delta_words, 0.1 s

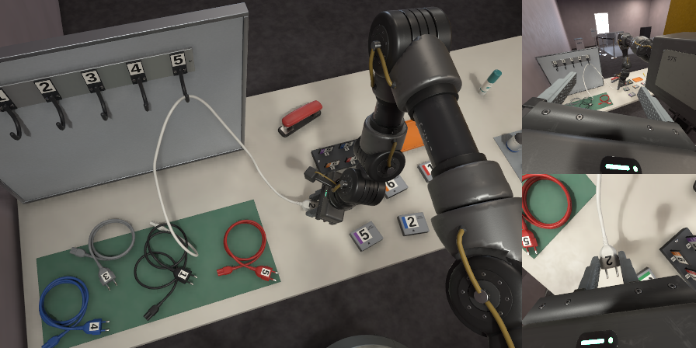R 179 962 393, -32 93 18, 23 -10 97, 33. L 84 459 -301, 4 7 100, 95 31 -6, 110. Camera 1042, 5 89 44, 100 -5 0

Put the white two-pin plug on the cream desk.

R right 16 down 31 near 4 tipnear 4 ccw 1 close 33 L left 1
